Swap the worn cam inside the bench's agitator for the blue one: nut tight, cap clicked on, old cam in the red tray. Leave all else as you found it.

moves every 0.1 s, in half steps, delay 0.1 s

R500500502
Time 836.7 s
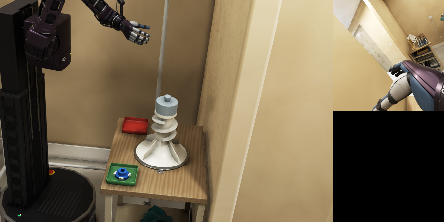C530 R501658676598517500500503400080t513490603i518589604m503590605r489590602l476588586e416611670

B504497503
B513488512
B524478524
B534470533
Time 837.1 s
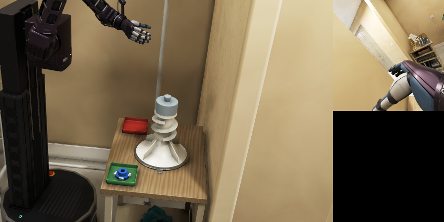C530 R503657677599517503502502400080t513490603i518589604m503590605r489590602l476588586e419611668

B539465537
B540464538
B535469534
B526477526
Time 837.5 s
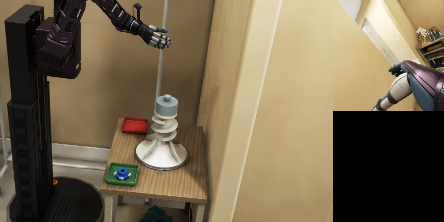C530 R523658670597518514513503401080t513490603i518589604m503590605r489590602l476588586e437611655

B515487515
hold
hold
hold
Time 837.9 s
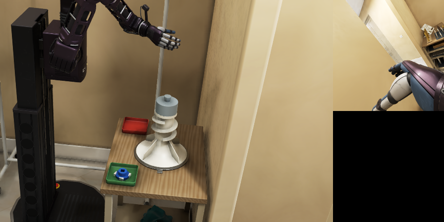C530 R529658671597518517517503402080t513490603i518589604m503590605r489590602l476588586e446611650

hold
hold
hold
hold
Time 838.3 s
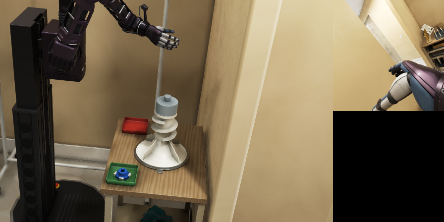C530 R528658670597517517517503402080t513490603i518589604m503590605r489590602l476588586e446611650

hold
hold
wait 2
R500490502e500492500
R500476502e500476500
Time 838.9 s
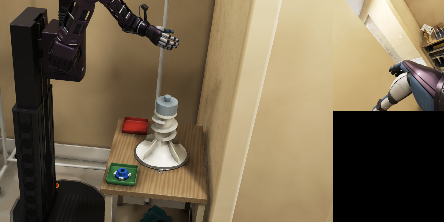C530 R528658671597517517517503402080t513490603i518589604m503590605r489590602l476588586e446611650

R498464502e500462500
R498464502e502462500
R500474504e502472500
hold
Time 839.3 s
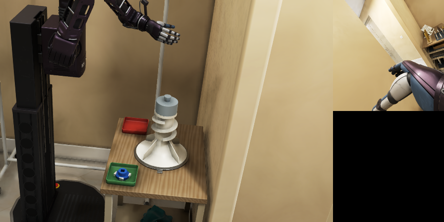C530 R528652670597517517517503402080t513490603i518589604m503590605r489590602l476588586e446605650

hold
hold
hold
hold
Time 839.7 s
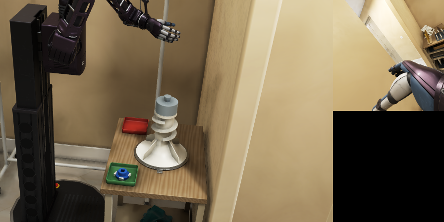C530 R528651671597518517517503402080t513490603i518589604m503590605r489590602l476588586e446604650

hold
Ri501500500r500487501l500496502
Ri502500500m501500500r500463494l502476506
Rm502500500r502447471l505451493
Rr502459456l506450469
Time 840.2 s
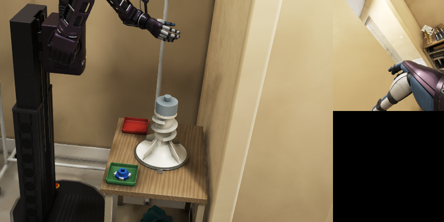C530 R528650671597517517517503402080t513490603i519589604m504590605r489563600l477572591e446604650

Rr502483463l504472462
Rr501497483l501494471
Rl500501489
Rr500500496l500500496
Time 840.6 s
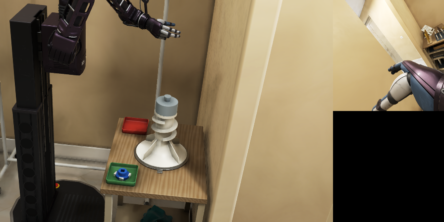C530 R528650671597517517517503402080t513489603i520589604m505590605r492534559l482533553e446604650

R500502504500500502500
R501510508495496506500l500500499
R505522515491490513500e515506485
R508534521488484521500e529512473
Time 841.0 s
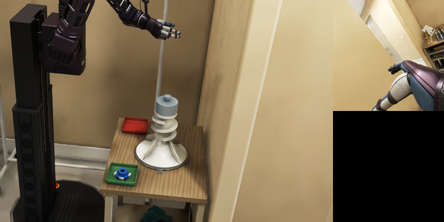C530 R529652672596521519519501402080t513489603i520589604m505590605r492534555l482533550e447604650

R511546527483478529500e538518463
R511556533477470534500e544526458
R508562539474462538500e549532450
R506566543472456538500e554540445
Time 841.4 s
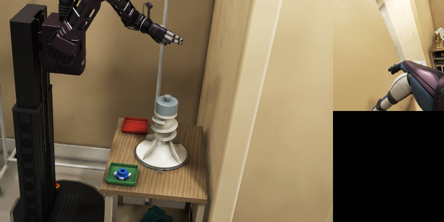C530 R530663678585543530536494407080t513489603i520589604m505590605r492534555l482533550e454607643

R502568542468450537500e558552439
R498568540467444533500e557562433
R495564536467440529500e555570429
R493558529468438523500e549578426
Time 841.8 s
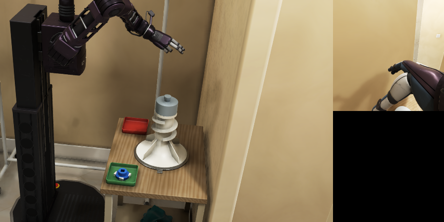C530 R530678686556570543569488429080t513489603i520589604m505590605r492534555l482533550e466617632

R494552520466436515500e541584428
R495546510467438507500e533590427
R498542498468440499500e525594428
R501538486471444493500e513592431
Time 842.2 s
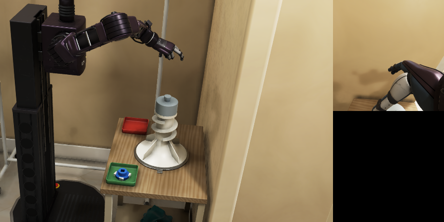C530 R528689689529585543593484468080t513489603i520589604m505590605r492534555l482533550e475634617

R504536476471448489500e502590436
R507534469469454485500e494586441
R508532463470460481500e487580447
R508528459472466479500e481570452
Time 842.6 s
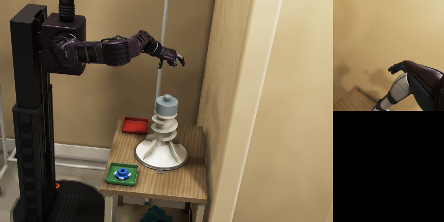C530 R529697683523591534596473507080t513489603i520589604m505590605r492534555l482533550e476653604

R508526459474472481500e480560462
R508524461475478484500e477548466
R507520465477482484500e479542472
R505516470481486488500e480532476
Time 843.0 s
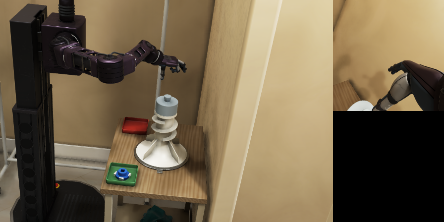C530 R532702674530593522589465530080t513489603i520589604m505590605r492534555l482533550e472665596

R502512478487490491500e484522482
R501508488492494495500e489512489
R500502498496498498500
hold
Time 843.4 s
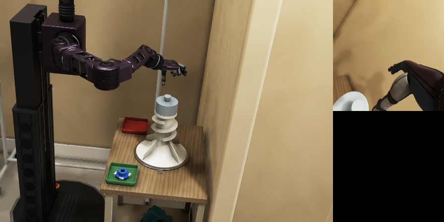C530 R533704669534593516584463539080t513489603i520589604m505590605r492534555l482533550e469670592

hold
hold
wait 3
R496498504
hold
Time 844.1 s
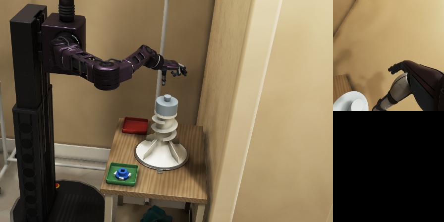C530 R533704670534593516584463539080t513489603i520589604m505590605r492534555l482533550e469670592

R498498504
hold
hold
R498506504498500502500t500504501i500495501m500495500
R494514503498500504500t500512501i500485501m500488500
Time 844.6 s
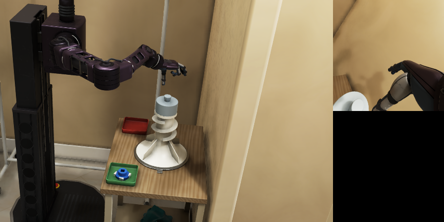C530 R532704670534593516584463539080t513489603i520589604m505589605r492534555l482533550e469670592

R491528505495500510500t500511501m500488500
R487538507493498513500t500513500i500489500m500488500
R487544509492498515500t500510500i500496500m500490500
R487546509492498515500t500505500i500495500m500495500
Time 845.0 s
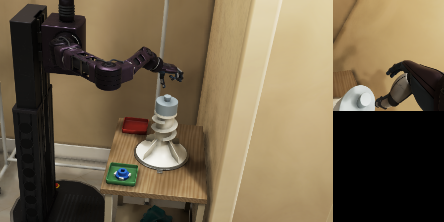C530 R530711670527596512586470541057t513504605i520573605m505575605r492534555l482533550e470671593

R487546509492498515500i501500500m500499500
R489542507495500514500t500507500i500497500m500498500l500500499
R491538505497500508500t500502500
R496536504498500504500t500508500i500495500m500495500
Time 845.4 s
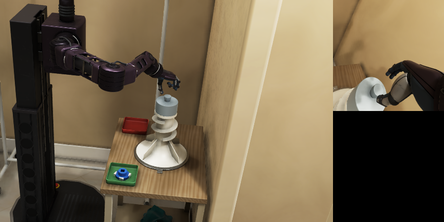C530 R528720671517598508589481542048t513510605i520570606m505571605r492534555l482533550e473673596

R498532502t500499500i500499500m500499500
R498528502i500501500l500500501
R498522504
R498512504t500498500
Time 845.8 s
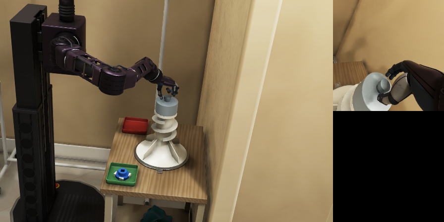C530 R528727671516598508589482542045t513511605i520569606m505569605r492534555l482533550e474677596

R498504502
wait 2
Rt500501500m500499500
R500500502t500506500i500497500m500497500l501500499
Rt500505500i500495500m500495500l501500500
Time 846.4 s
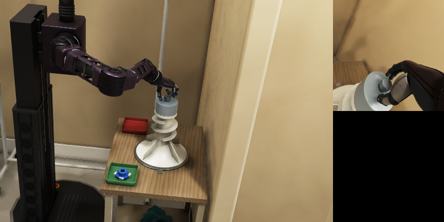C530 R528728671516598508589482542046t513510605i520569606m505568605r492534555l482533550e474678596

Rt500512500i500488500m500488500
Rt500511500i500488500m500488500
Rt500502499i500498499m500498499
Rt501509498i499496499m500496498r500500499l500500499
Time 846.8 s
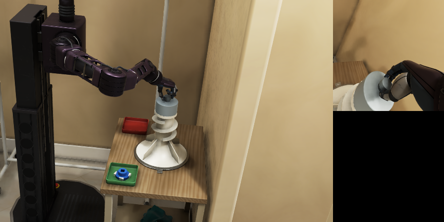C530 R528728671516598508589482542027t513519605i520559606m505559606r492534555l482533550e474678596

Rt502518495i499492498m500492497r500500497l500500498
Rt502521493i499489497m500490496
Rl501500498
Rt502521493i499488497m499488496r500500498l501500498
Rr500500498
Rr500500498l500500498
hold
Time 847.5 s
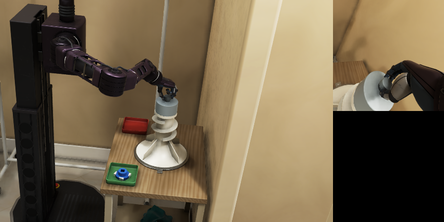C530 R528728671516598508589482542024t513521604i520559605m505558605r492534551l483533547e474678596

Rt503531487i497483495m500484494r500500498l500500498
Rt504537482i497480493m500481492r500500498
R498492502t505538481i497479492m500480491l500501498
R498484502r500501498
R498476504
R496464504
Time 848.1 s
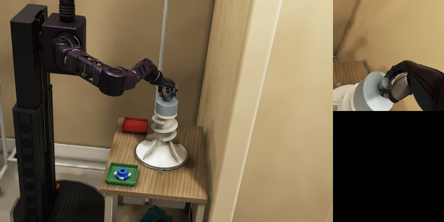C530 R528728671515599507589483542023t513522604i520558605m506558605r492534548l482534544e474678596

R494466501
R498474502
R500484502
Ri498480493r499501499l500501499
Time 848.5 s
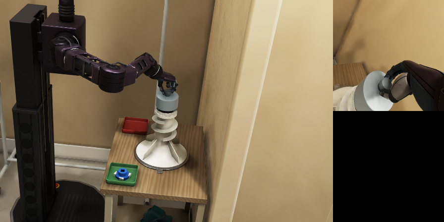C530 R528721671516598508589482542023t513522604i520558605m506557605r492534548l482534543e473674596

hold
hold
R498486502t503534484i497482494m498483492r500501500
R498474500t503531487i497484495m498484494e496480498
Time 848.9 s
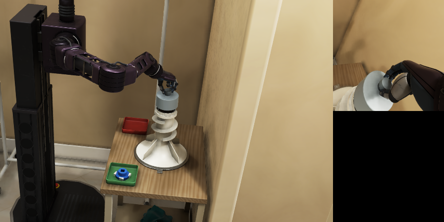C530 R528721671516598508589482542023t513522604i521557605m506558605r491535547l482535543e473674596

R497460492500502498500t503529489i497486496m499486495e487472489
R494454475501504494500t503527490i497487496
R489466443503508488500t503526491m501487495
R486482414508514483500t503525491m500488495
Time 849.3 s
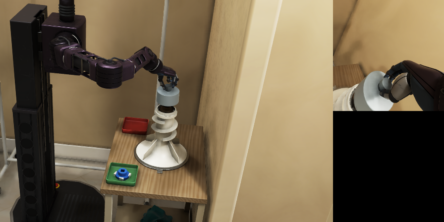C530 R527713668519598508589480541024t512521604i521558605m505558605r491536547l482535543e471670594

R484498394508516479500i498488497
R482508390508518477500t503524492
R484526398506516480500m500489496
R485542410505514486500
